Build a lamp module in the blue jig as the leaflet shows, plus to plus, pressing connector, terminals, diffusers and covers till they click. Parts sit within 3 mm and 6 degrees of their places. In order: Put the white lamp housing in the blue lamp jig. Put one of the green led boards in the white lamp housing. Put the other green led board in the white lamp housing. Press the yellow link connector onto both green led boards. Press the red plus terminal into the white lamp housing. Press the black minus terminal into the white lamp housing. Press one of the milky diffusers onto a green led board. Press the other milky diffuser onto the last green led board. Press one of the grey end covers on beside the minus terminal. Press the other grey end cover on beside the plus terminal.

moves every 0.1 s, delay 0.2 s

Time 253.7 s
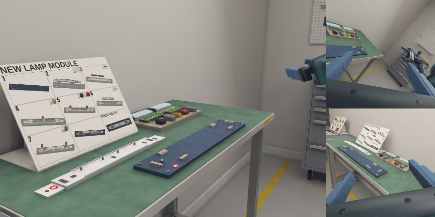C513 R642533550401506487486459590110e750561515 L579514415496506600592462506110e627571352

hold
R500498500 L500497500
R500491500e500491500 L500491500e500491500
R500483500e500482500 L500483500e501483500
R500476500e500477501 L500476500e499477500
R500473500e500477503 L500473500e496476498
R500475500e500477502 L500475500e497477498
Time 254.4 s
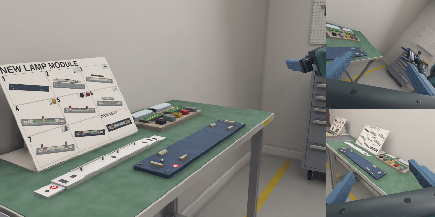C513 R642528550401506487486459590110e750557515 L579508415496506600592462506110e626567352

R500479500e500479500 L500480500e500479500
R500480500e500480499 L500480500e501480501
R500481500e500480498 L500481500e502480501
R500486500e500482496 L500486500e506483503
hold
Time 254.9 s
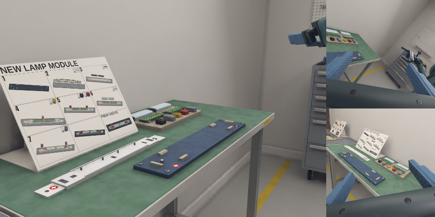C513 R642514550401506487486459590110e750543515 L579495415496506600592462506110e625552352

hold
hold
hold
hold
B501500501
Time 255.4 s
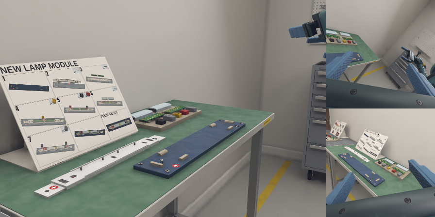C513 R642513550401506487486459590110e750540514 L579494415496506600592462506110e627550352

B507500506
B517499514
B529498524
B539498534
B549498542
B557498548
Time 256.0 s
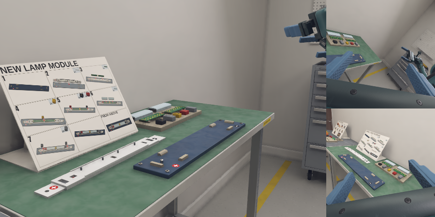C513 R633513552402506484483459589110e742540521 L575493414492506599592462510110e625550354

B562498553
B565499556
B567499557
B566499557
B564499555
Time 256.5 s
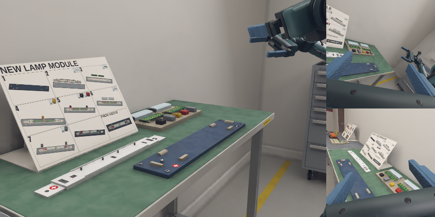C513 R585513556406506466467459585110e699540545 L554493410474506596589462526110e614550359

B559499551
B552498545
B544498538
B534498530
B523499520
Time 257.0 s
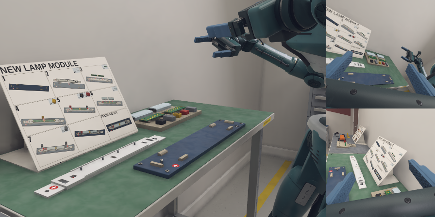C513 R535513550415507448451459577110e648540562 L532494401456506589582462543110e601550363

B512500511
hold
hold
hold
hold
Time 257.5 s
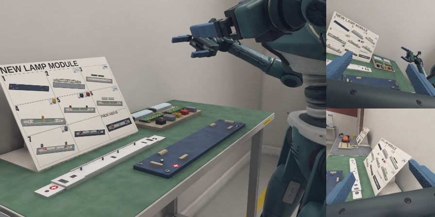C513 R518513546418507443445459573110e630540565 L525494397450506586579462548110e597550364

hold
hold
R499501499500500500460
R495506492501500497460
R490513483503499494463
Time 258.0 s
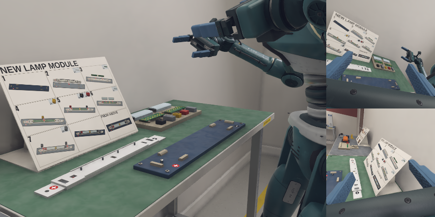C513 R518513546418506443446459573110e631540565 L526493397450506586579462548110e597550364

R484520472505499491500
R479526465506499488500
R476529461507499487500
R476530459507499486500e456481533
R477530460507499486500e447493521
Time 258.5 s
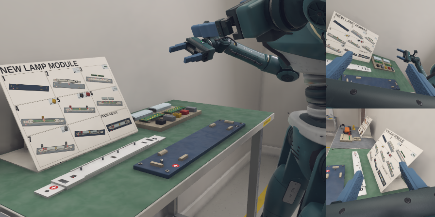C513 R510523533421523443438462569069e622532578 L526493397450506586579462548110e597550364

R477530461508499486500e442507505
R476530462508499486500e441519490
R476529461507499486500
R477530459507499486500
R477530459507499486500
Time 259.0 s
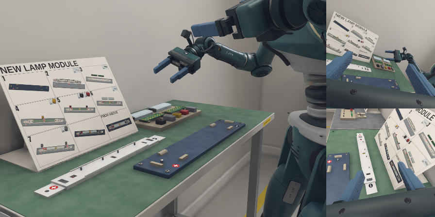C513 R499537514431546445429469564069e598534581 L526493397450506586579462549110e597550364

R477529460507499486500
R477528459507499486500
R478528459508498487500
R478528460508498487500
R478528461507499486500
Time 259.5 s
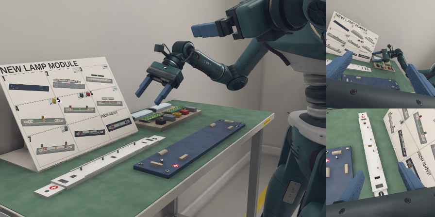C513 R486553492447569451422481559069e570544563 L526493397450506586579462549110e597550364

R478528461507499486500
R479527461506499487500
R481524465506499488500e471489454
R486518474505499491500
R491511482503499494500
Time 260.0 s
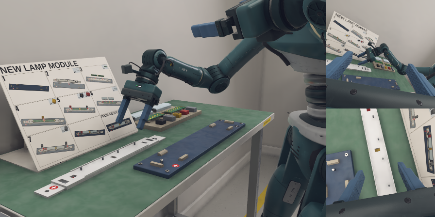C513 R473570469470587461416495555069e545540534 L526493397450506586579462549110e597550364

R495505491
hold
hold
hold
R497508498
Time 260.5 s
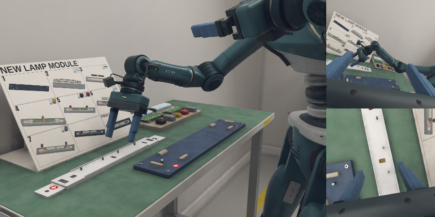C513 R469574463477590464416500554069e541538528 L526493397450506586579462548110e597550364

R494516495
R493519493
R493518492
R495516494
R497513495
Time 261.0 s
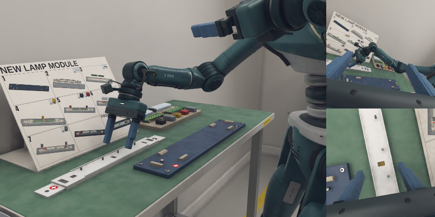C513 R467580461477590464416500554069e540538524 L526493397450506586579462548110e597550364

R497511496
R498509496
R499505498
hold
R500500500
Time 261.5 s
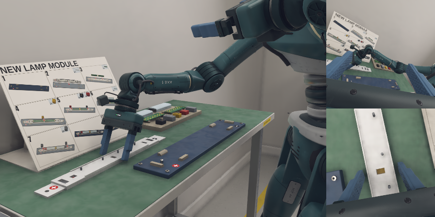C513 R465586458477590464416500554069e540537521 L526493397450506586579462548110e597550364

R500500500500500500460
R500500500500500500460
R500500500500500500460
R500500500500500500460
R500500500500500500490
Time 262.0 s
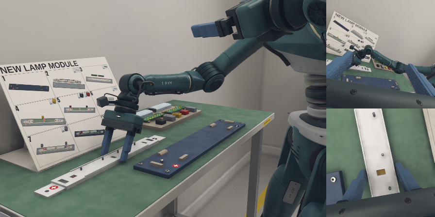C513 R465587458477590464416500554054e540537521 L526493397450506586579462548110e597550364

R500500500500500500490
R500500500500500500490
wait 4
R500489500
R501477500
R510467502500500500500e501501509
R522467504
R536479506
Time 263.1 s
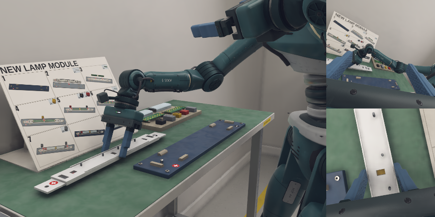C513 R465582458477590464416500554054e539537522 L526493397450506586579462548110e597550364

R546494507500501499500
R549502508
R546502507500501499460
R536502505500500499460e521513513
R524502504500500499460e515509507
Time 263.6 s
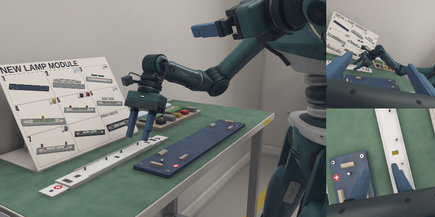C513 R487573462476590464416500555044e550545535 L526493397450506586579462548110e597550364

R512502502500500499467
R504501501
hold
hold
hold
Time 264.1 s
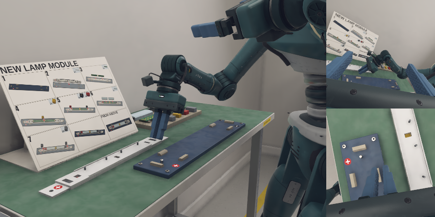C513 R495573463477590464417500555006e555548537 L526493397450506586579462548110e597550364

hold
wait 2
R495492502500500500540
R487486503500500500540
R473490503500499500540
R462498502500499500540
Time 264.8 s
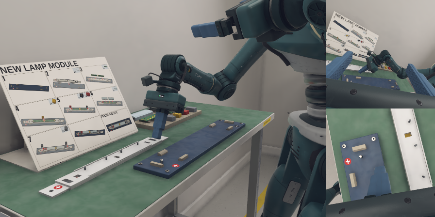C513 R495572463477590464417500555000e554547537 L526493397450506586579462548110e597550364

R456503500500499501540
R458506498500499501540
R469510496500499501533
R482513495
R493510496
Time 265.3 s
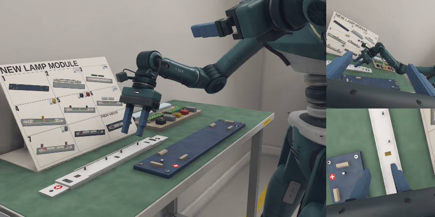C513 R476571464477590464416500554045e543540532 L526493397450506586579462548110e597550364

hold
hold
hold
R498507498
R496514496e501503490
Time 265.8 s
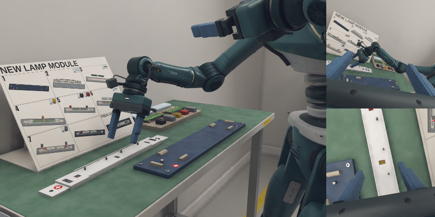C513 R471575463477590464415499553069e542538529 L526493397450506586579462548110e597550364

R495518494500500499500
R495517494
R495515495
R496512496
R498510496
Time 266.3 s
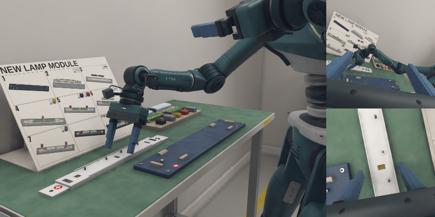C513 R469582460477591464416500553069e542539525 L526493397450506586579462548110e597550364

R498508496
R499505498
hold
hold
R500500500500500500460
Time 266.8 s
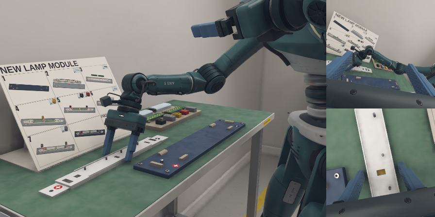C513 R468586459477590464416500554069e541539522 L526493397450506586579462548110e597550364

R500500500500500500460
R500500500500500500460
R500500500500500500460
R500500500500500500490
R500500500500500500490
R500500500500500500490
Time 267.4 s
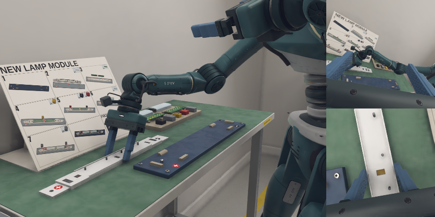C513 R468586459477590464416500554054e541539522 L526493397450506586579462548110e597550364

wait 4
R500490500
R501478500
R508468501
R519468503500501500500
R533478505
R543492507500501500500e522519520
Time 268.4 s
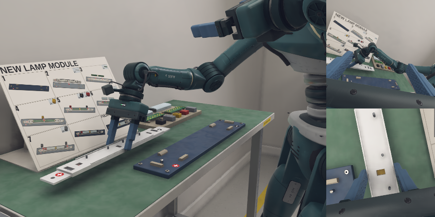C513 R470577459477590464416500554054e541538524 L526493397450506586579462548110e597550364

R546500508e526521519
R542502507e524517517
R533502505
R523501503500501499500
R511501502
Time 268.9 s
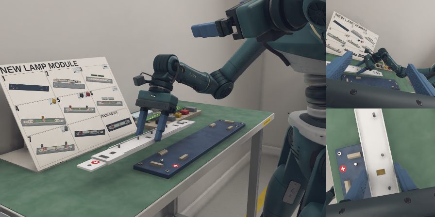C513 R493573462476590464416499555054e553547536 L526493397450506586579462548110e597550364

hold
R500500500
hold
hold
B498497500
B495491500
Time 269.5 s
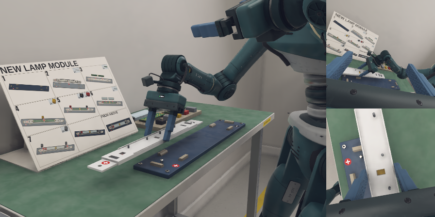C513 R496573463476591465417500556054e554548537 L526493397450506586579462548110e597550364

B492485500
B489479500
B486474500
B484470499
B483467499
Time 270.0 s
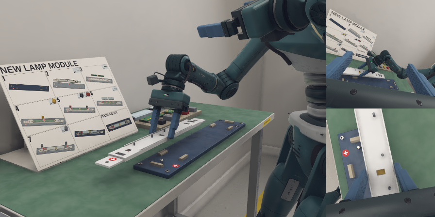C513 R500573471476591465417500556054e559548545 L531494405450506586579462548110e602550372

B482465500
B481464500
B480465500
B481466499
B483469499
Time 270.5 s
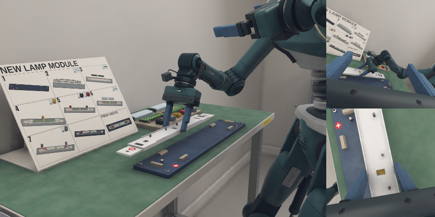C513 R510573488476590465417500556054e568548560 L540493422450506586579462548110e610550386

R500500500 B485472500
B488477500
B490481500
B493487500
B497494500
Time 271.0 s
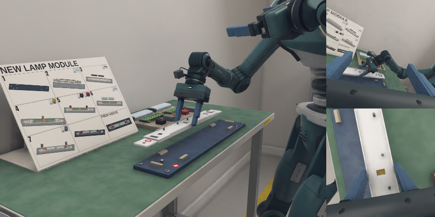C513 R520573503476590465417500556054e579548577 L550493438450506587579462548110e620550404

hold
hold
hold
hold
hold
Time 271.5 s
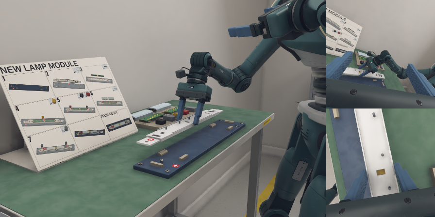C513 R520574505476591465417500556054e579548579 L550494439450506587579462548110e621550405

hold
R506502494
R512506487
R518509481500499500500
R520509478
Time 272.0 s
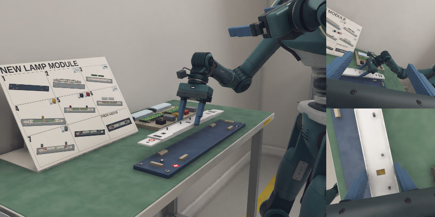C513 R522574503476590465417500556054e580548578 L550493439450506587579462548110e621550405

R517507482
R512506488500499500500
R506506494
R502508498
R500508500
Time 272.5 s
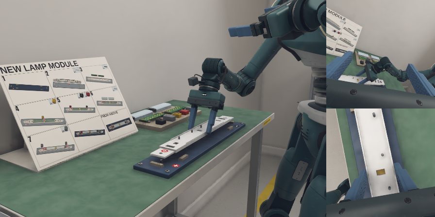C513 R530579494477591464416500555054e583551573 L550493439450506587579462548110e621550405

R500508501
R501507501
R500506500
R500504500500500500500
hold
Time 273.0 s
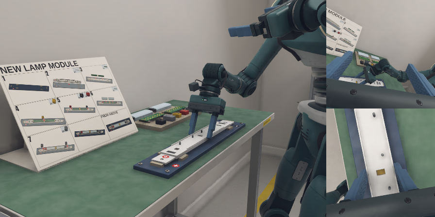C513 R530583494477590464416500555054e584552574 L550493439450506587579462548110e621550405

R500500501
hold
R500500501500500500514
R500499501500500500510
R500499500
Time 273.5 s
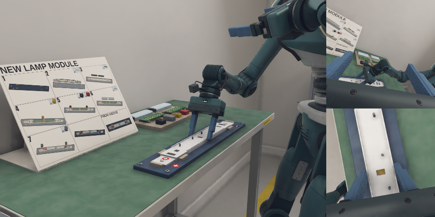C513 R530584494477590464416500555055e585552574 L550493439450506587579462548110e621550405

hold
hold
hold
R501489501
R500477503500500500484
R496467510e491494503
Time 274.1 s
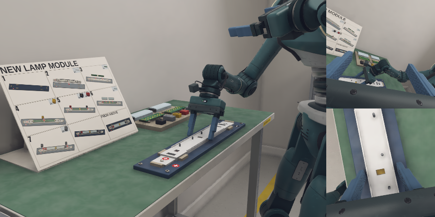C513 R530583494477590464416500555064e584552574 L550493439450506587579462548110e621550405

R492466519e491493508
R484477531
R477492540
R473499545500501500500
R473501545
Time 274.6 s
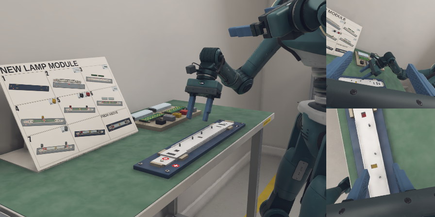C513 R525569505476590464416500555048e580548581 L550493439450506587579462548110e621550405

R473501545
R473501544499500501500e502492521
R473500545e502492518
R474501544
R473500544500501500500
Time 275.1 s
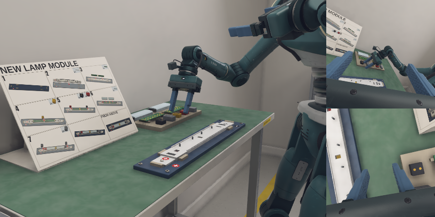C513 R511569529475590463417500555048e581543594 L550493439450506587579462548110e621550405

R474501544
R475500542
R477501538
R482500529500501501500
R489500520
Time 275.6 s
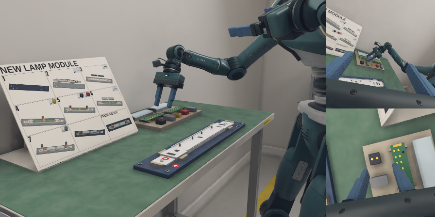C513 R497569552475590463417500556048e578536601 L550493439450506587579462548110e621550405

R494500510
R498500503500500500500
hold
hold
R498507497
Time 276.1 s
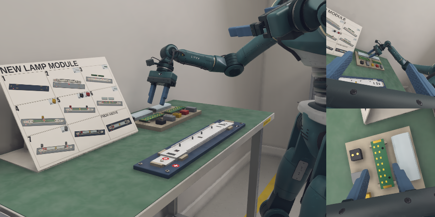C513 R493569560474589463418500557048e578535602 L550493439450506587579462548110e621550405

R496515495500499500500
R494519493
R495518494500499500500
R496515495500499500500
R497512495
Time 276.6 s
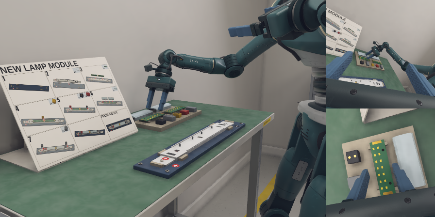C513 R491576557475589463417500556048e576536599 L550493439450506587579462548110e621550405

R497509496
R497508497e499504493
R498505498
hold
hold
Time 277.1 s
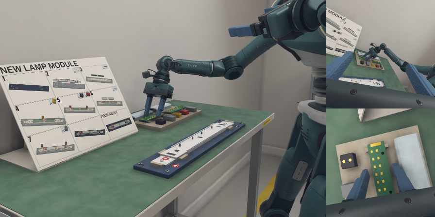C513 R489581555475589462416500555048e575537596 L550493439450506587579462548110e621550405

R500500500500500500460
R500500500500500500460
R500500500500500500460
R500500500500500500464
hold
hold
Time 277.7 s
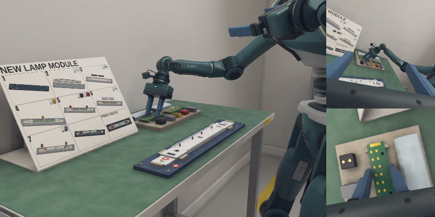C513 R489581555475589462416500555035e575537596 L550493439450506587579462548110e621550405

R500489500
R501478499
R503469492
R506467481
R510479467
R513495457
